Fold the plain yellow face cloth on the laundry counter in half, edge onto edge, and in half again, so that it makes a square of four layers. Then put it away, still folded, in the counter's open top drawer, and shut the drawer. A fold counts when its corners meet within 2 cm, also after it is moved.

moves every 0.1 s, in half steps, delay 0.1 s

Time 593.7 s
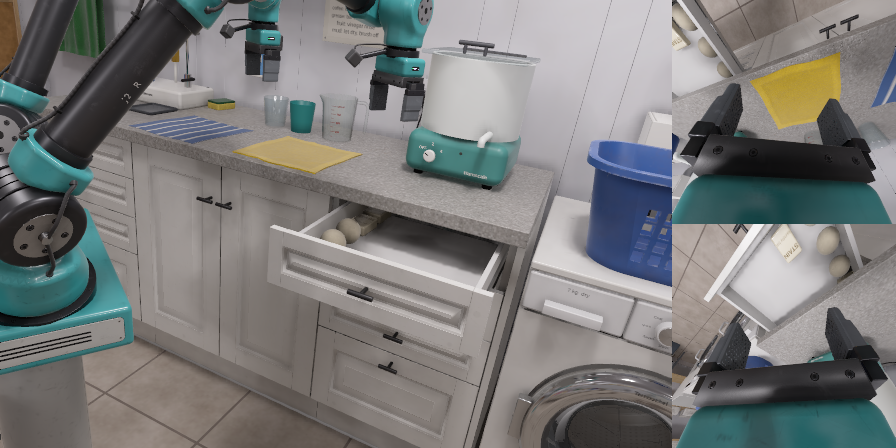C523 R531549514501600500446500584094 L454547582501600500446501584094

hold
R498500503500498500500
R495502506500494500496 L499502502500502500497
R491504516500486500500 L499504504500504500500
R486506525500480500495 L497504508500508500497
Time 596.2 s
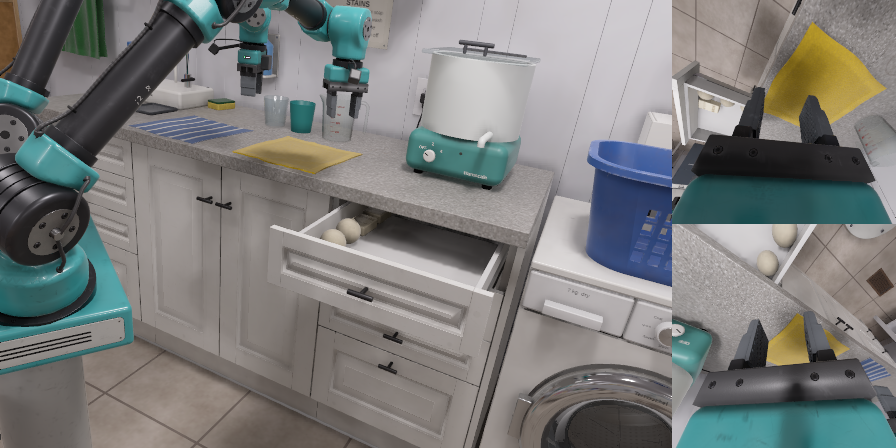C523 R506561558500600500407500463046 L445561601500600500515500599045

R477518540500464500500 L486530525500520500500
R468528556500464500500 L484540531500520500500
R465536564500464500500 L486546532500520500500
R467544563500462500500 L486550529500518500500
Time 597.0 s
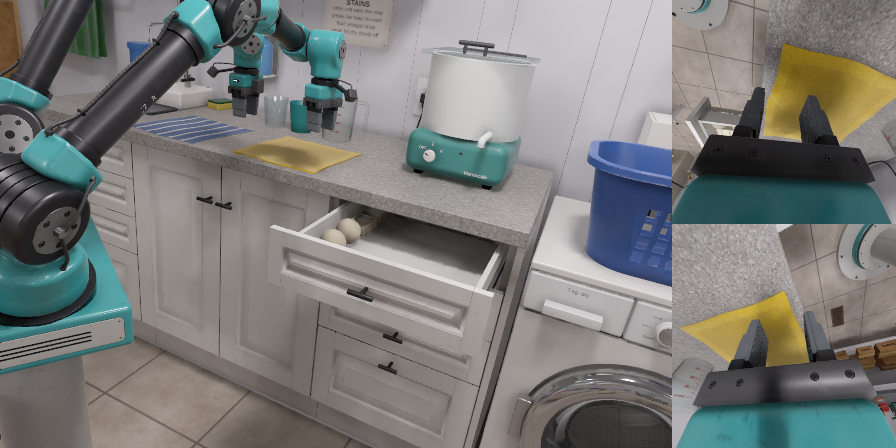C523 R493576581500600500441500419046 L439578612500600500542500591045

R486530529500478500500 L496518509500506500500
R490518520500486500500 L498512506500504500500
R496508509500494500500 L498506503
R498504503500498500500
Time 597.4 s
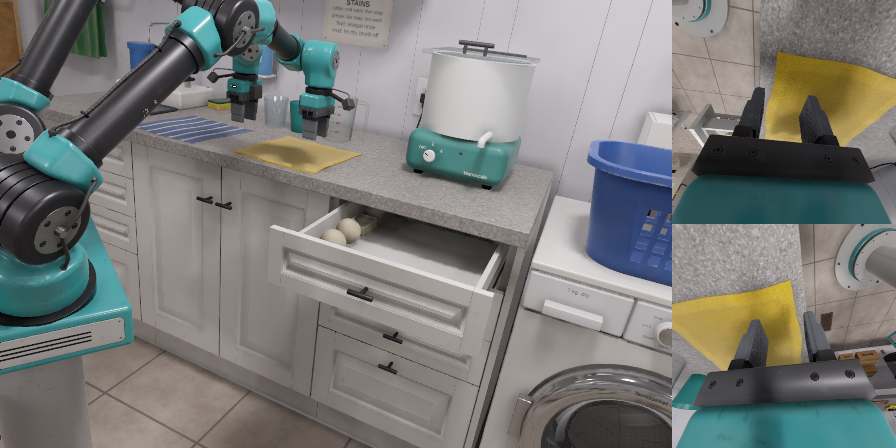C523 R490582586500600500453500412046 L438582614500600500547500588045

L500500500
hold
hold
R500504500 L500506500
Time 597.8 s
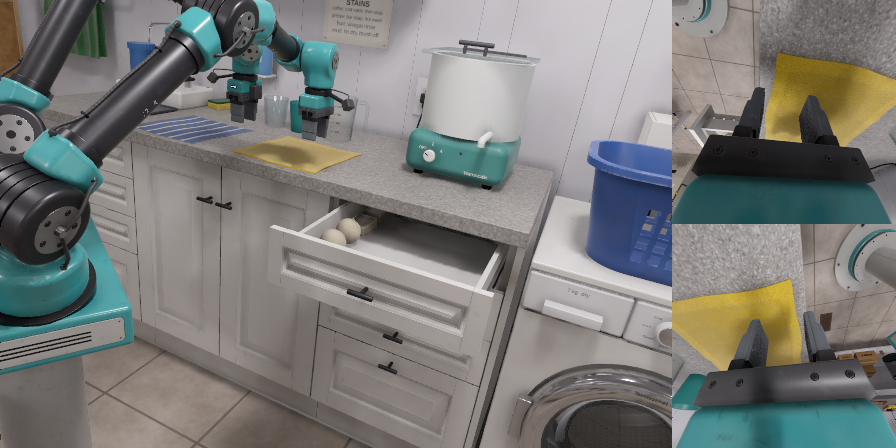C523 R490582587500600500454500411046 L438582614500600500547500589045

R500514500 L500514500
R500530500 L500530500
R499544502 L499544502
R499554504500498500500 L499552502
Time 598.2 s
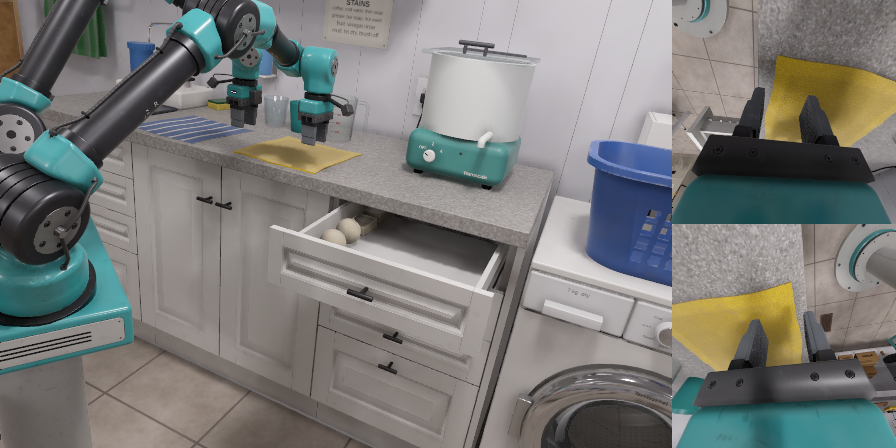C523 R490587587500600500454500411046 L438587614500600500546500589045

R499556504 L499556502
R499550502 L500550500500498500500
R500542500 L499538502
R500534500 L499532502
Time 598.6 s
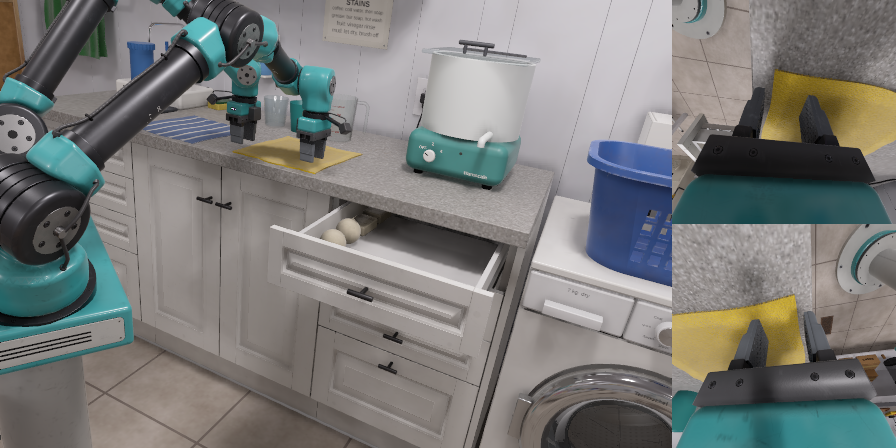C523 R490598587500600500454500411046 L438598614500600500546500589045

R500530500 L498530499
R499526502 L498526499
R500522500 L500522500
R500514500 L500514500
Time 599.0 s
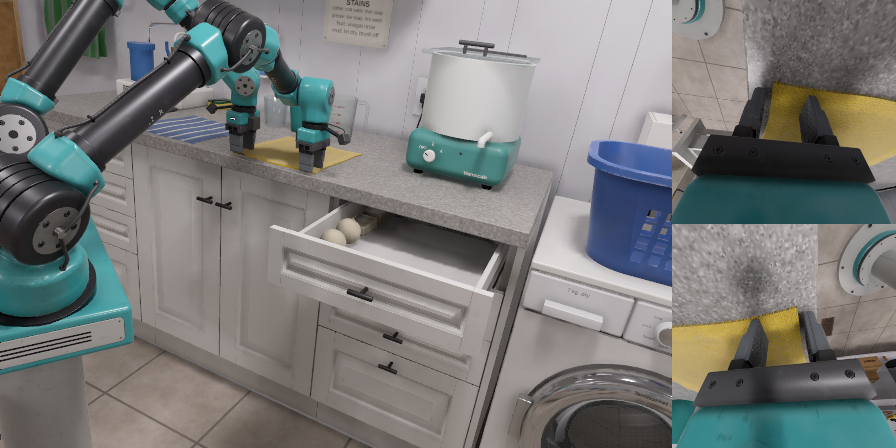C523 R490604588500600500454500411046 L438604614500600500546500589045

hold
hold
R500508500499500502491 L500504500500500500492
R500506500499500502483 L500506500500500500484
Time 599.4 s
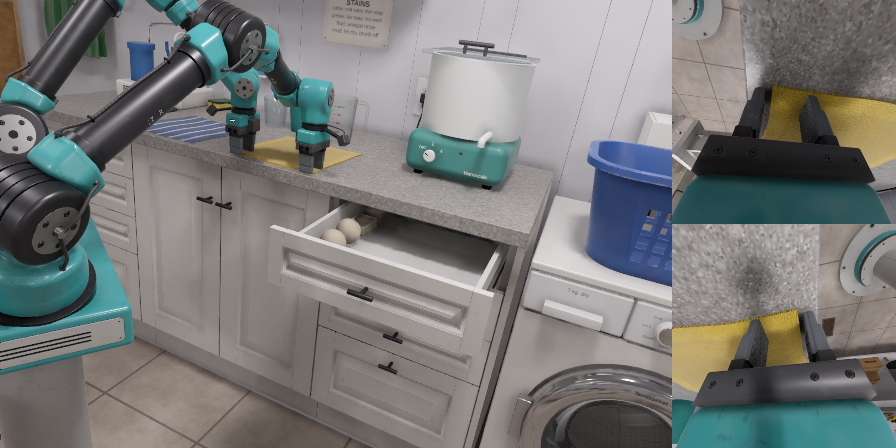C523 R490605588500600501454501411046 L438605614500600500546500589045

hold
hold
hold
hold
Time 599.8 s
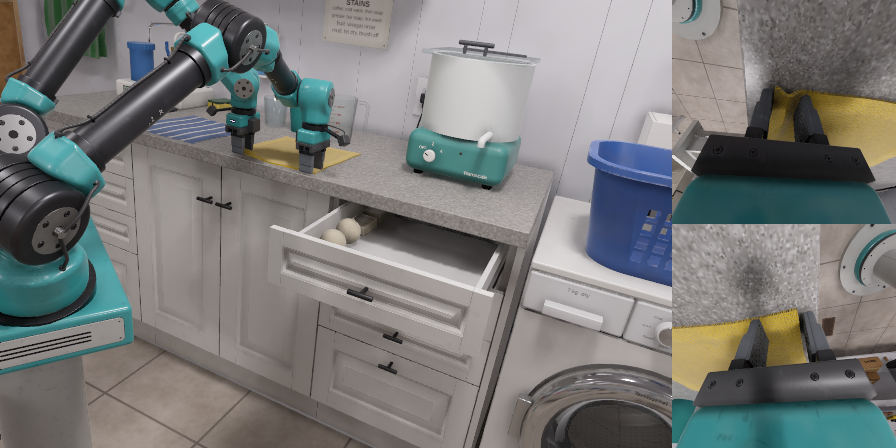C523 R490605588500600501454501411041 L438605614500600501546499589029

hold
hold
hold
R500506497497500500491 L498506499499500502490
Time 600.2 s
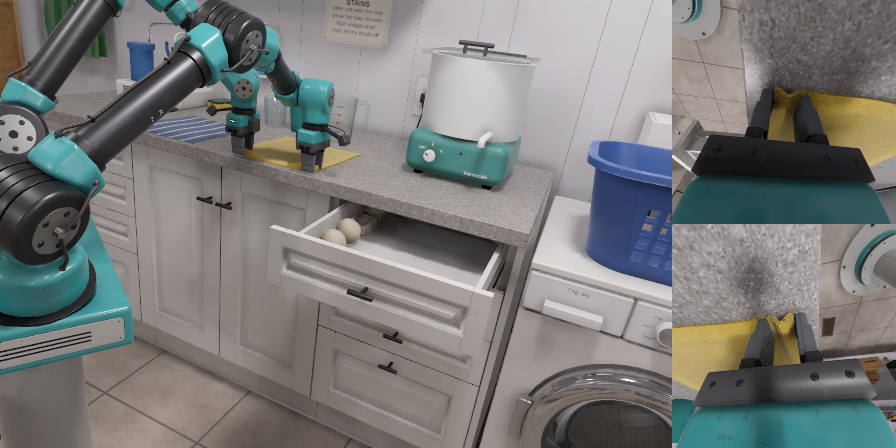C523 R490605588500600501454501411029 L438605614500600501546499589029

L500506497499500502490
hold
hold
R498506499499500502494 L500506500499500502495
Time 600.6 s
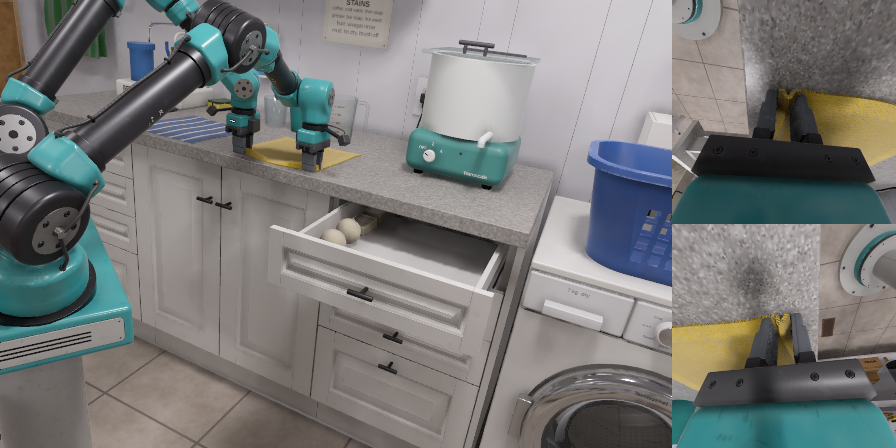C523 R490605588500600500454501411020 L438605614500600501546499589020

hold
hold
hold
R498506499498500499493 L498506499498500499492
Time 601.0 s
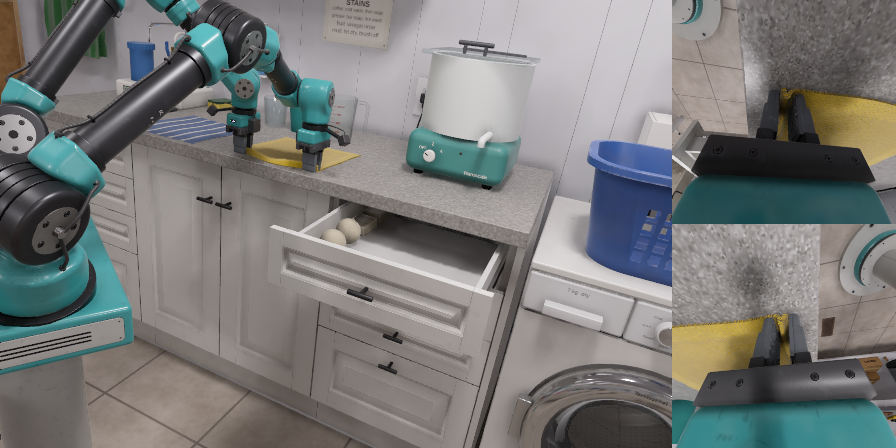C523 R490605588500600501454501411015 L438605614500600501546500589015

R498506499500500500493 L498506499498500499492
R498506499499500502500
hold
hold
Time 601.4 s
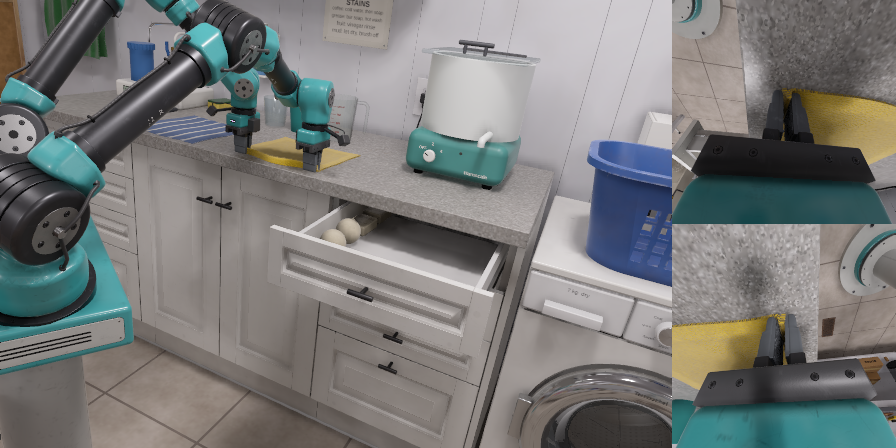C523 R490605588500600500454501411007 L438605614501600500546499589007

hold
hold
hold
hold
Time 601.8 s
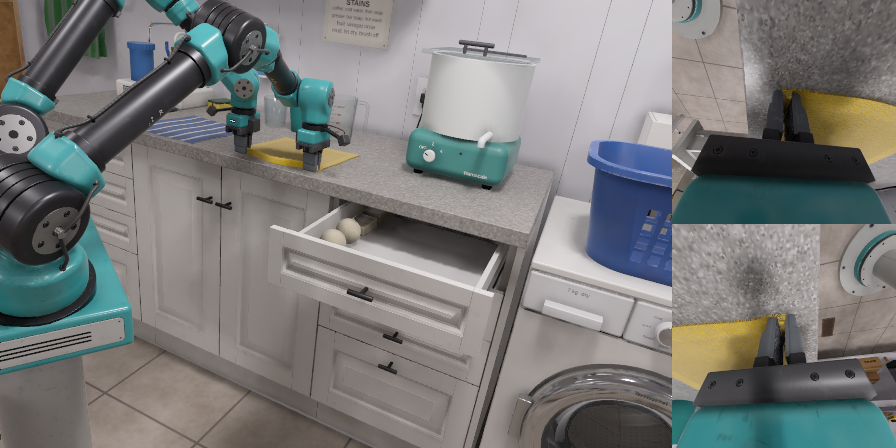C523 R490605588500600500454501411007 L438605614501600500546499589007

hold
hold
hold
hold
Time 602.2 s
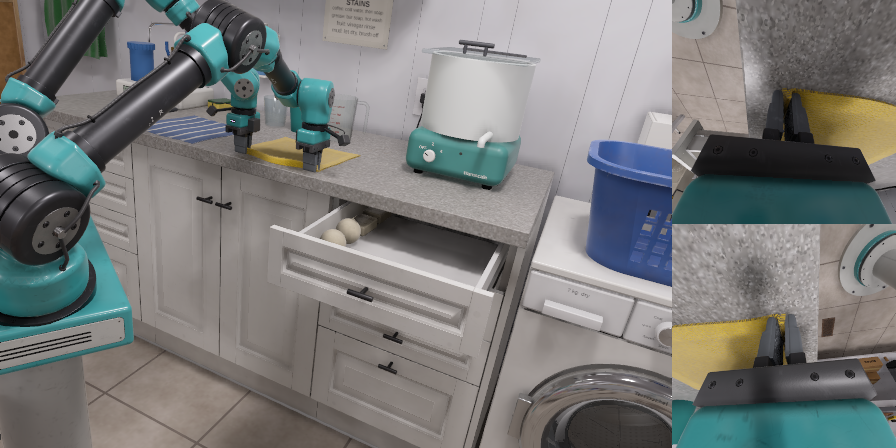C523 R490605588500600500454501411007 L438605614501600500546499589007

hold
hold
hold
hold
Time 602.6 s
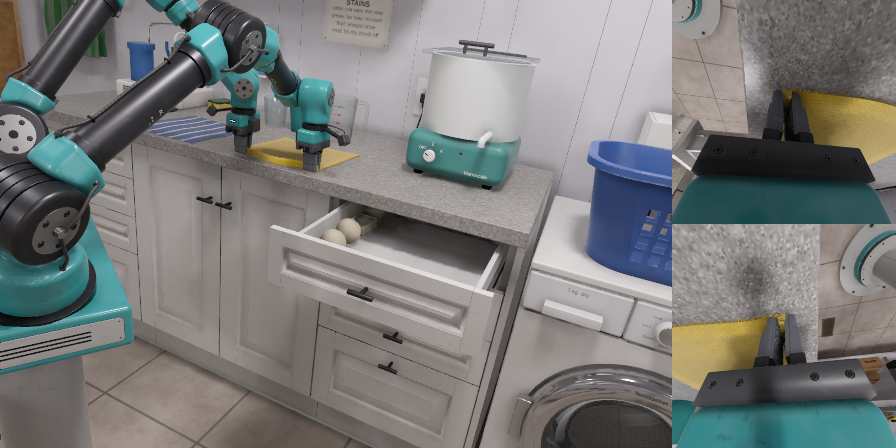C523 R490605588500600500454501411007 L438605614501600500546499589007

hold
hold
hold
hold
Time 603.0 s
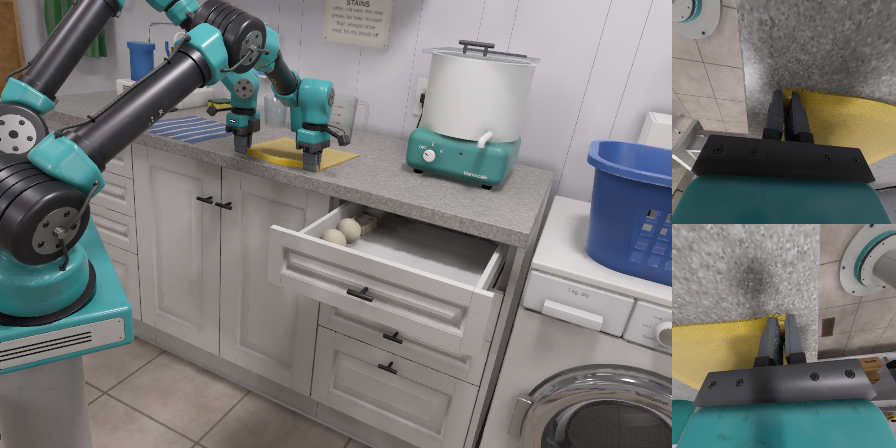C523 R490605588500600500454501411007 L438605614501600500546499589007

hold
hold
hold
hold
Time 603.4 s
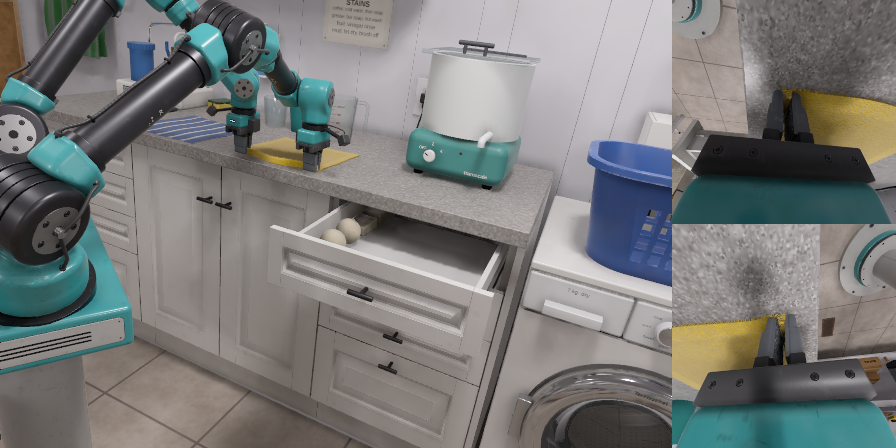C523 R490605588500600500454501411007 L438605614501600500546499589007

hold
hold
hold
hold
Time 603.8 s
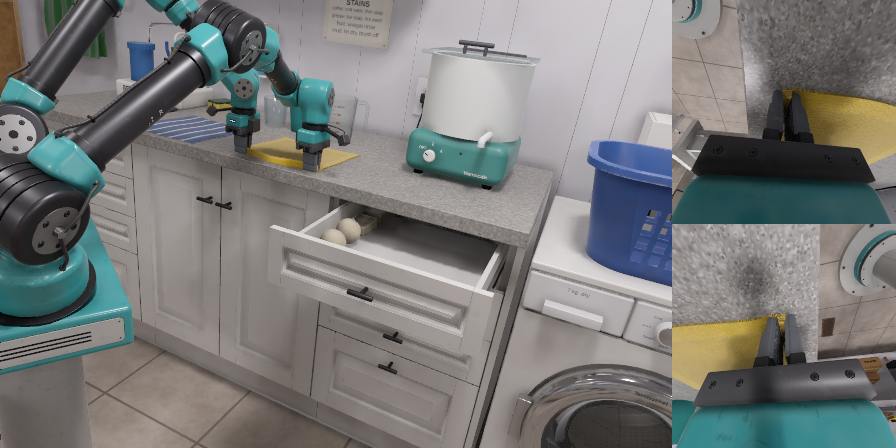C523 R490605588500600500454501411007 L438605614501600500546499589007

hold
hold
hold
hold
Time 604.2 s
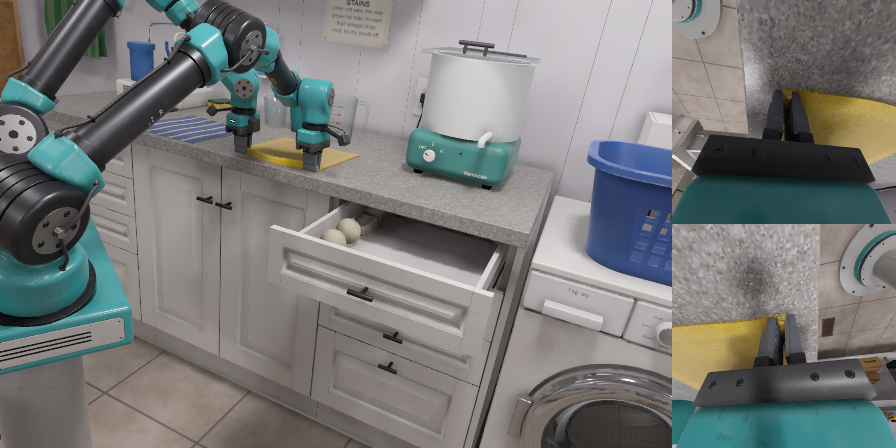C523 R490605588500600500454501411007 L438605614501600500546499589007

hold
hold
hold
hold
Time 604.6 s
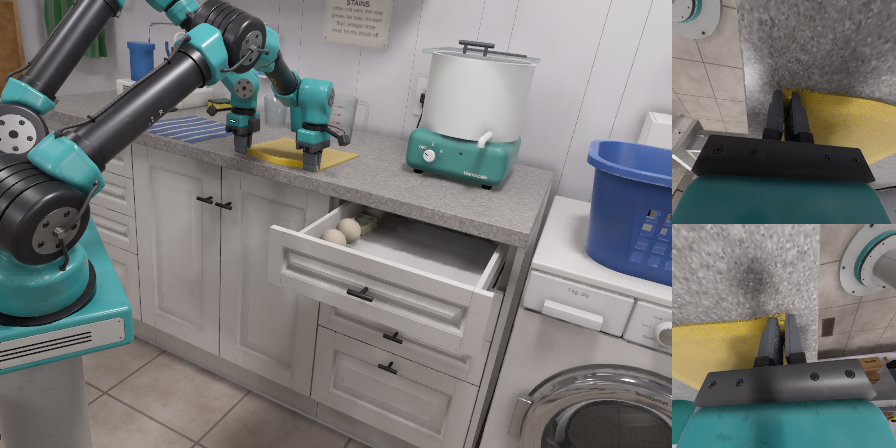C523 R490605588500600500454501411007 L438605614501600500546499589007

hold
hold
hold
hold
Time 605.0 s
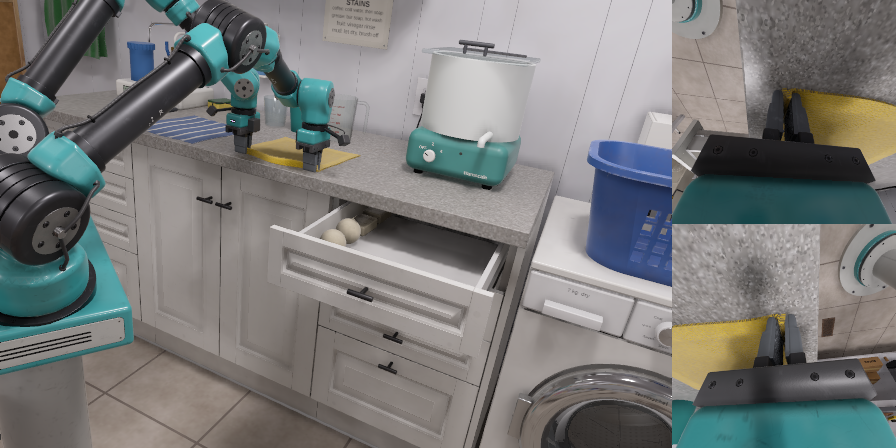C523 R490605588500600500454501411007 L438605614501600500546499589007

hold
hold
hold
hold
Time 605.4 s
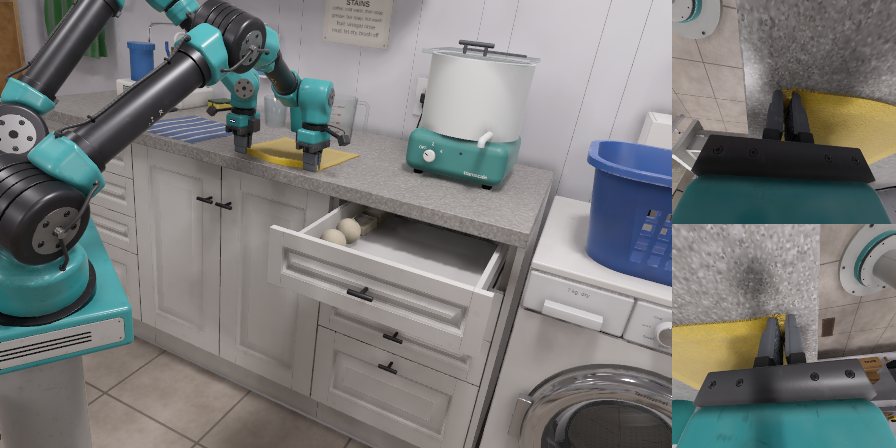C523 R490605588500600500454501411007 L438605614501600500546499589007

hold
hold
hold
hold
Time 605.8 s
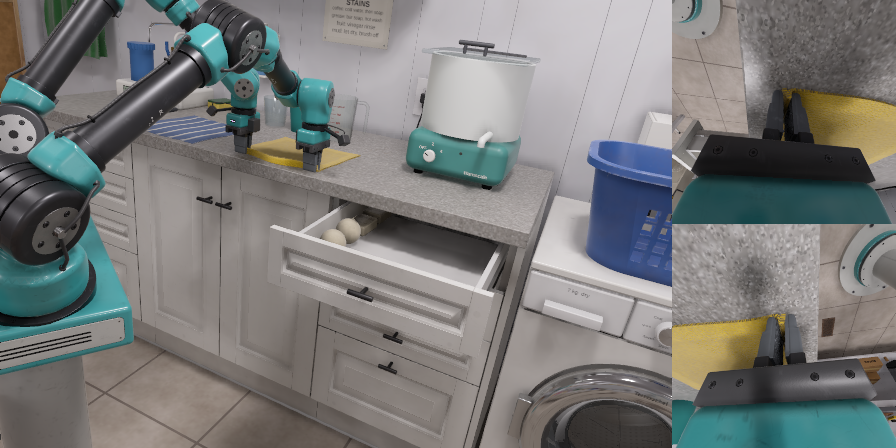C523 R490605588500600500454501411007 L438605614501600500546499589007

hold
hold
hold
L498504499
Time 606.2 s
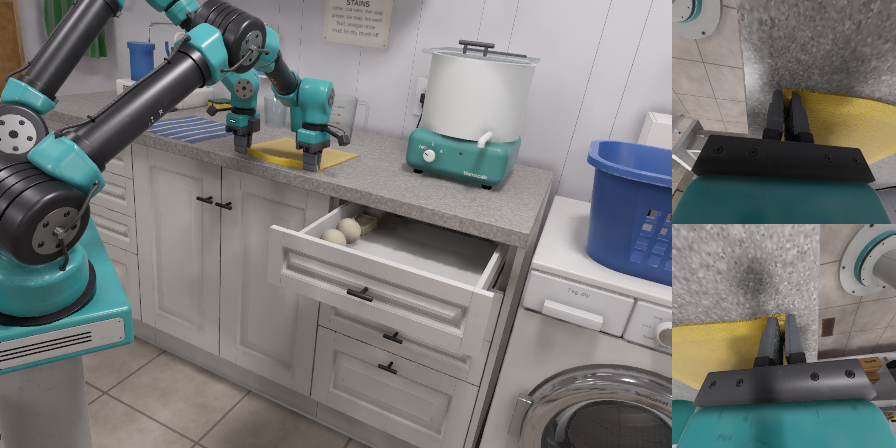C523 R490605588500600500454501411007 L438605614501600500546499589007

R498498499 L498496499
R498486499 L498486499
R500470500 L500468497
R500454500 L500454497
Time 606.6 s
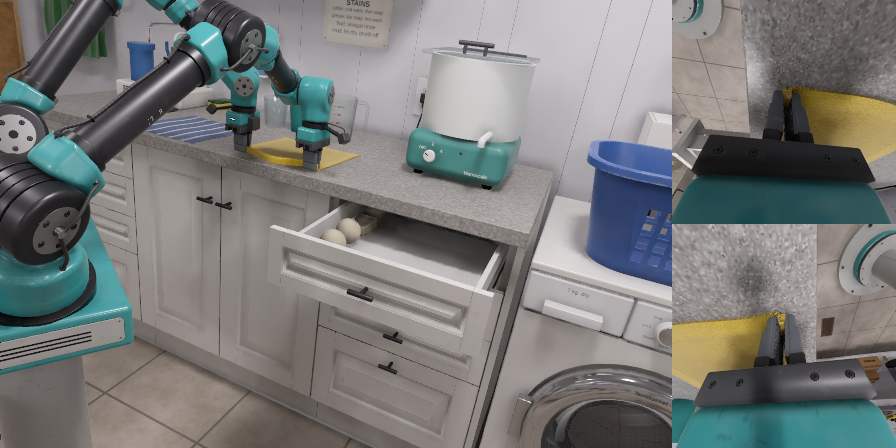C523 R490601588500600500454500411007 L438601614501600500546500589006

R498446496 L500446497
R496440495 L498440496
R498438493 L496438495
R498436493 L496434495
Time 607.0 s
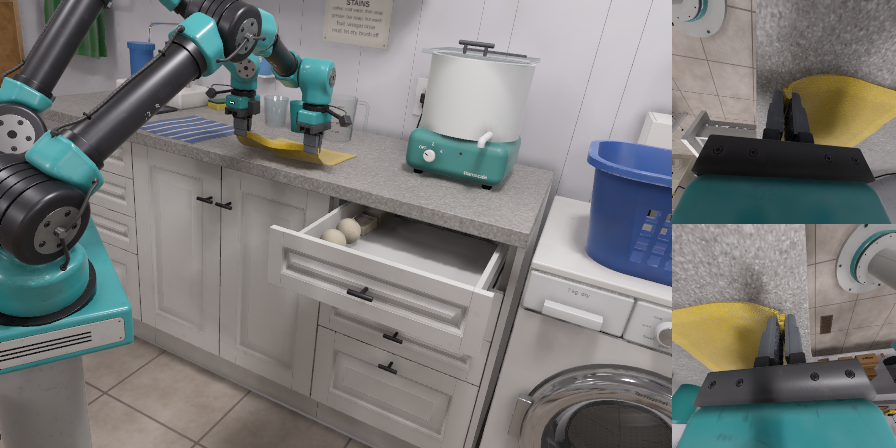C523 R489589586500600500454500411007 L437589613501600500546500589006

R498434493 L496436492
R495436494 L496436492
R496438495 L498440493
R496444495 L496444495
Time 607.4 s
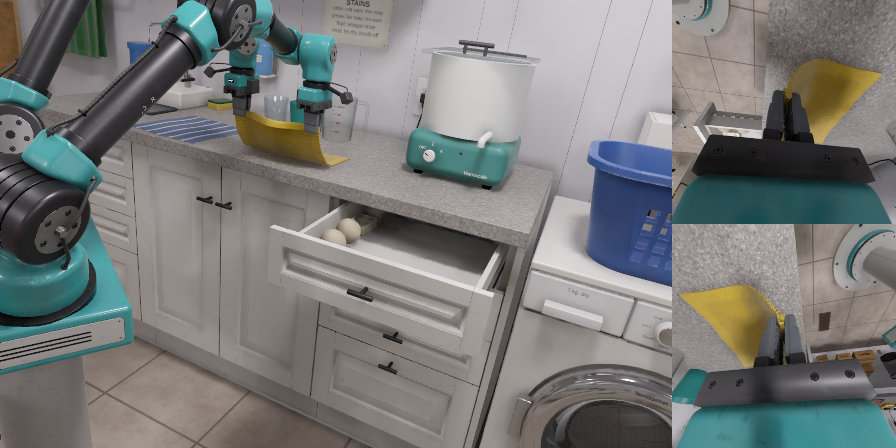C523 R489576585500600500454500411007 L437576612501600500546500589006

R496456495 L498456496
R500472497 L500472497
R501490498 L498488499
R500498500
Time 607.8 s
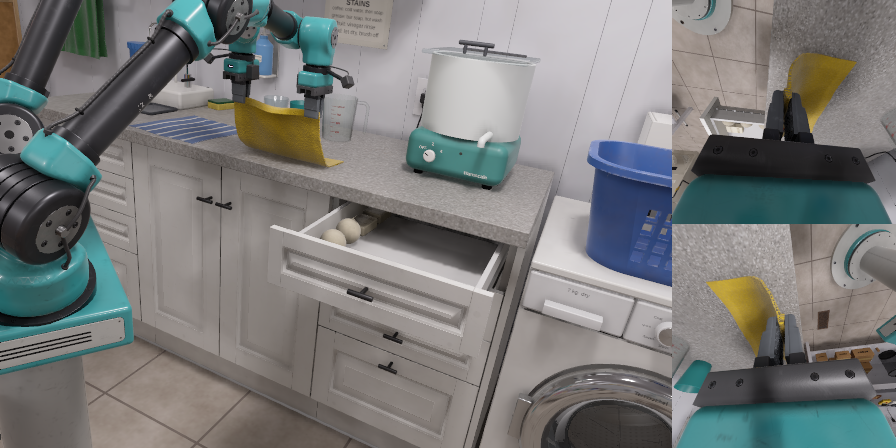C523 R488568584500600500454500411007 L436568611501600500546500589006

hold
hold
hold
hold
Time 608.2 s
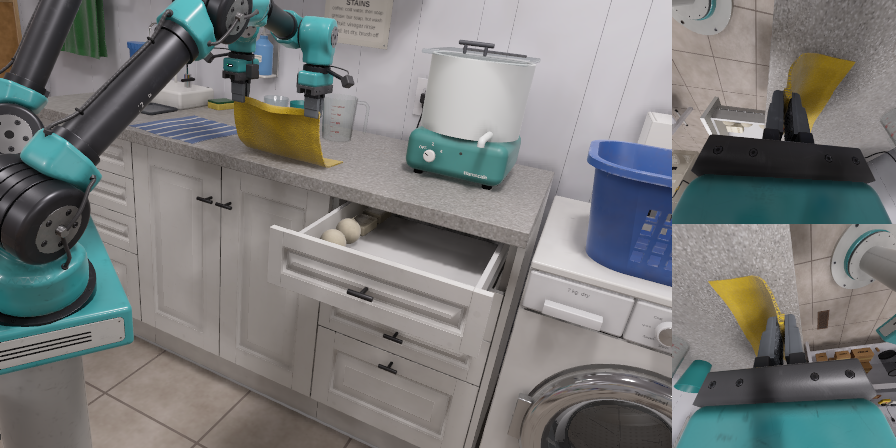C523 R488568584500600500454500411007 L436568611500600500546500589006

L502502501
R504506505 L504508505
R505514514 L506514512
R511528526 L511528526
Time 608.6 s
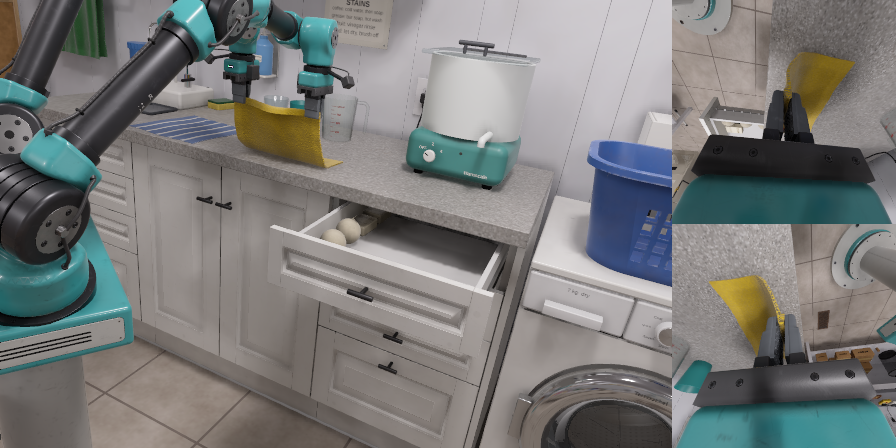C523 R489569585500600500454500411007 L437569612501600500546500589006

R515536534 L515540534
R518546539 L517546538
R518544539 L517546538
R519550542504498498500 L518550539
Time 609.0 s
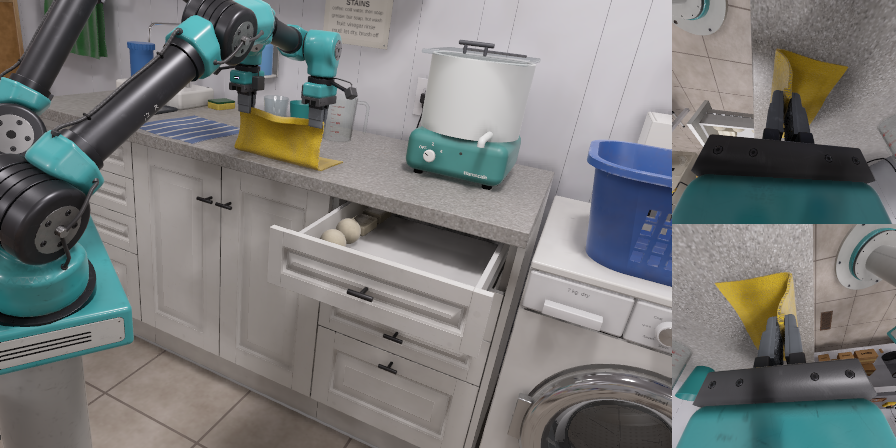C523 R492577593500600500454500411007 L440577619501600500546500589006

R519550542505498496500 L517550540
R518548539508500496500 L517550538502498501500
R520550537509500494500 L518552536
R518548533509498494500 L517548530
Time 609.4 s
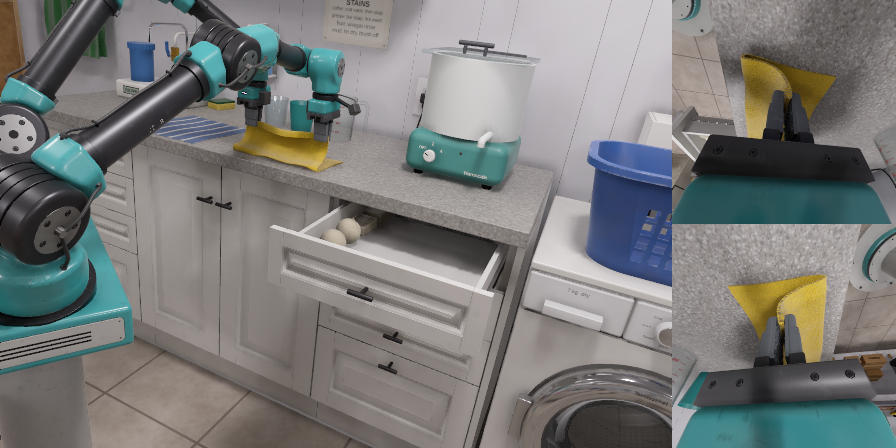C523 R496588602502600504455505411007 L444589628500600500545500589006

R514546531508498496500 L514544528
R514540525 L512542524
R511536518503500500500 L510538520
R508528513 L506528515
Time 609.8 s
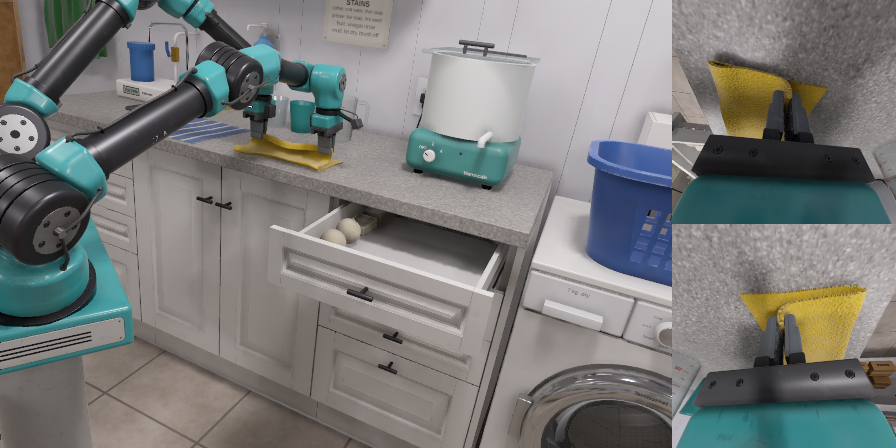C523 R499597608504600509456510411007 L447598634500600500545500589006

R504520511501500498518 L506518509500498500519
R501510506 L502510504
hold
hold
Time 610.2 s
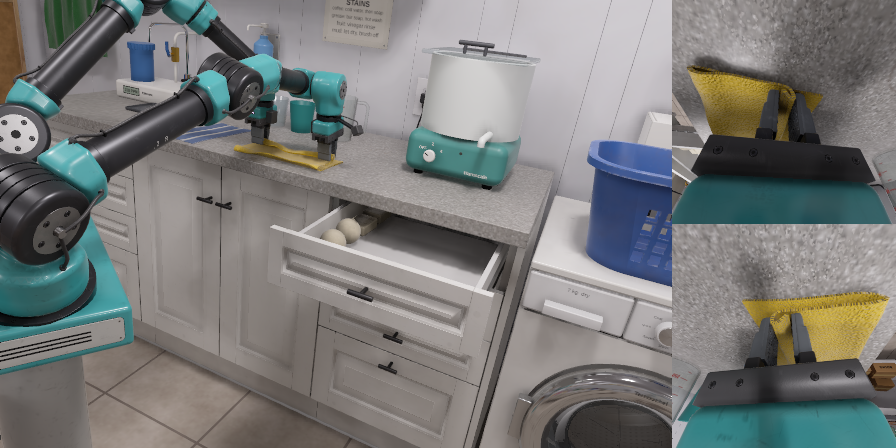C523 R500601609505599510456511411025 L447602635500600500544500590025

R500500500500500500515 L500500500500500500515
hold
hold
hold
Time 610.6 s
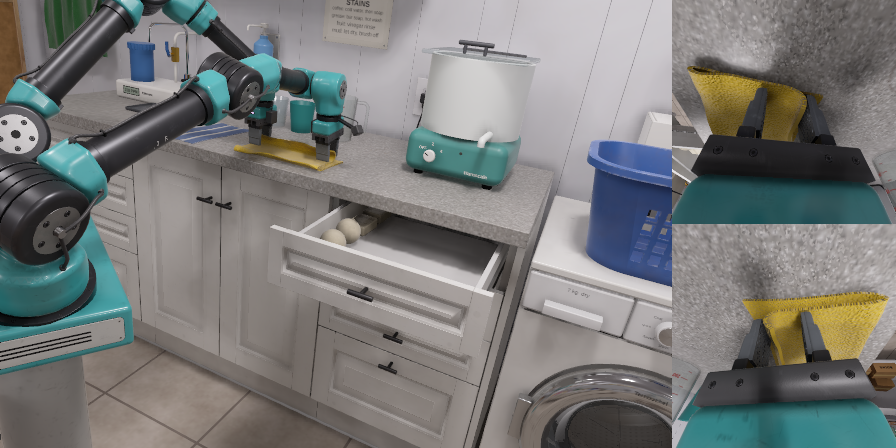C523 R500601609505599510456511411040 L447602635500600500544500590040

R500500500500500500510 L500500500500500500510
hold
hold
hold
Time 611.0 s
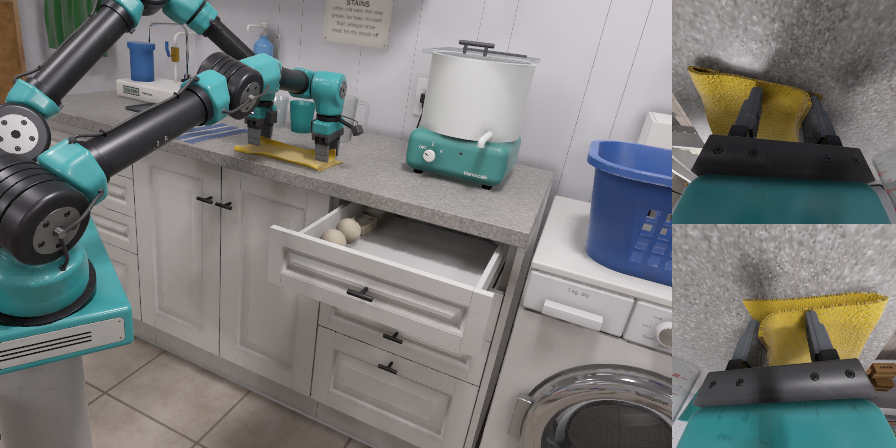C523 R500601609505599510456511411050 L447602635500600500544500590050

R500498500 L500498500
R500490500 L500490500
R500478500 L500478500
R500460500 L500464500
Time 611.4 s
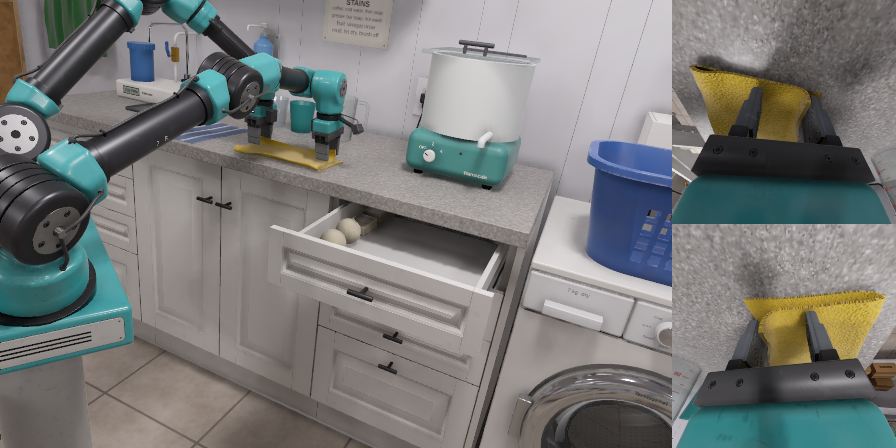C523 R500599609505599510456511411050 L447600635500600500544500590050

R500450497 L499452502500500500503
R499458494499508502500 L494444508500500497500
R500474493499518502500 L485442516498500496508
R499488494499526502500 L472444527495500494500
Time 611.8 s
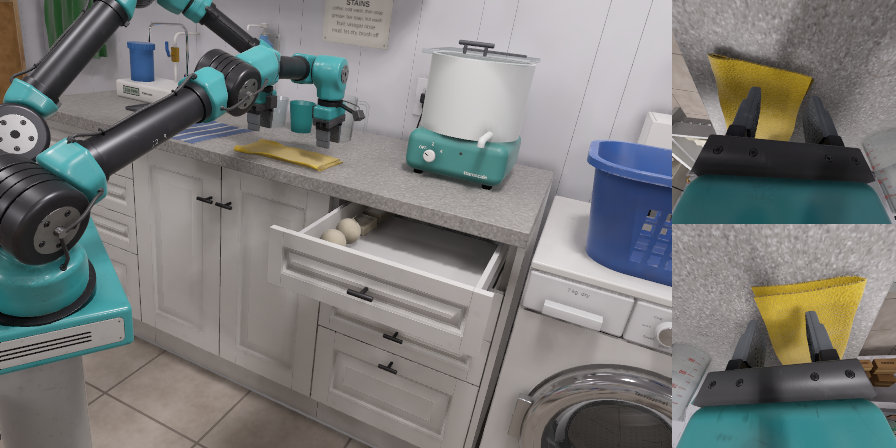C523 R500590609505599509452510413050 L446590636501600500544500590057

R501490496499532502500 L466444535494500491508
R501494496499536502500 L463444540496500489500
R499494494500536503500 L460442540496500489508
R498492493500536503500 L459444541494500491500
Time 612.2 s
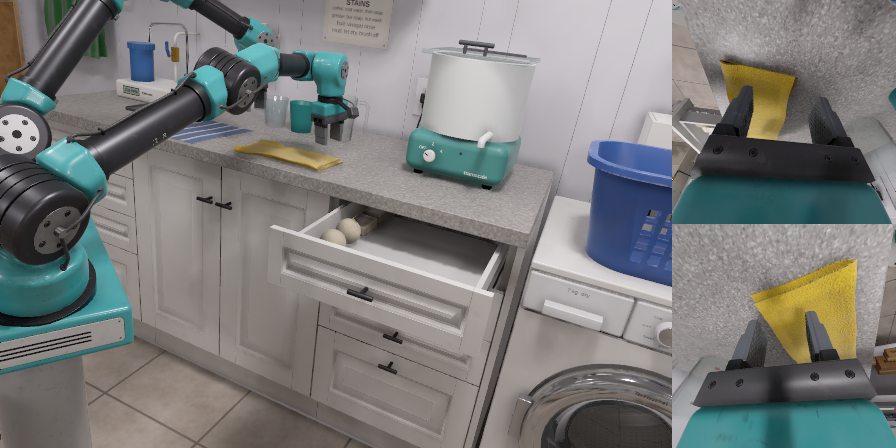C523 R500588607505600507432509427050 L439577644508600496544500590073

R499492492499536502500 L459444541494500491508
R500492493498536503500 L459444541496500489500
R499494494498534503500 L460444540496500489507
R498496493499534502500 L464450538494500491500
